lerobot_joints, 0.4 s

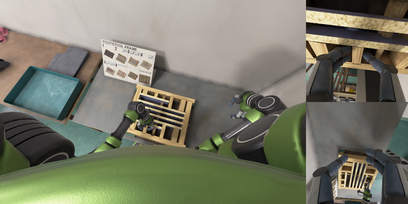R joints 53 -14 139 30 -97 141, 301 -422 1113, 0 0 -100, -100 4 0, 42, tips 0 -31 145, 12 29 147, -12 29 147. L joints -28 -15 97 39 -89 104, 248 52 865, -24 13 -96, -29 -95 -5, 29, tips 0 23 145, 12 -23 146, -12 -23 147. Torso joints 799. Base. Head 0 69. Camera 88 -1 1778, 36 0 -93, 0 -100 0
{"right_j1.pos": 53.0, "right_j2.pos": -13.6, "right_j3.pos": 139.4, "right_j4.pos": 30.1, "right_j5.pos": -96.8, "right_j6.pos": 140.6, "right_grip.pos": 34, "right_thumb_x.pos": 0.0, "right_thumb_y.pos": -30.5, "right_thumb_z.pos": 145.3, "right_index_x.pos": 11.5, "right_index_y.pos": 28.8, "right_index_z.pos": 146.7, "right_middle_x.pos": -11.5, "right_middle_y.pos": 28.9, "right_middle_z.pos": 146.7, "left_j1.pos": -28.1, "left_j2.pos": -14.9, "left_j3.pos": 97.0, "left_j4.pos": 39.2, "left_j5.pos": -88.5, "left_j6.pos": 103.7, "left_grip.pos": 23, "left_thumb_x.pos": 0.0, "left_thumb_y.pos": 23.3, "left_thumb_z.pos": 145.1, "left_index_x.pos": 11.5, "left_index_y.pos": -22.6, "left_index_z.pos": 146.5, "left_middle_x.pos": -11.5, "left_middle_y.pos": -22.6, "left_middle_z.pos": 146.6, "t1.pos": 798.7, "forward.pos": 0.0, "left.pos": 0.0, "turn_left.pos": 0.0, "pan.pos": -0.1, "tilt.pos": 68.8}

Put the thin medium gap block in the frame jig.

{"right_j1.pos": 53.0, "right_j2.pos": -13.6, "right_j3.pos": 139.4, "right_j4.pos": 30.1, "right_j5.pos": -96.8, "right_j6.pos": 140.7, "right_grip.pos": 34, "right_thumb_x.pos": 0.0, "right_thumb_y.pos": -31.0, "right_thumb_z.pos": 145.9, "right_index_x.pos": 11.5, "right_index_y.pos": 29.0, "right_index_z.pos": 146.7, "right_middle_x.pos": -11.5, "right_middle_y.pos": 28.8, "right_middle_z.pos": 146.7, "left_j1.pos": -23.2, "left_j2.pos": -16.8, "left_j3.pos": 115.6, "left_j4.pos": 39.8, "left_j5.pos": -101.3, "left_j6.pos": 113.7, "left_grip.pos": 23, "left_thumb_x.pos": 0.0, "left_thumb_y.pos": 23.6, "left_thumb_z.pos": 145.2, "left_index_x.pos": 11.5, "left_index_y.pos": -22.7, "left_index_z.pos": 146.4, "left_middle_x.pos": -11.5, "left_middle_y.pos": -22.7, "left_middle_z.pos": 146.6, "t1.pos": 798.7, "forward.pos": 0.1, "left.pos": 0.0, "turn_left.pos": 0.0, "pan.pos": -0.1, "tilt.pos": 68.7}
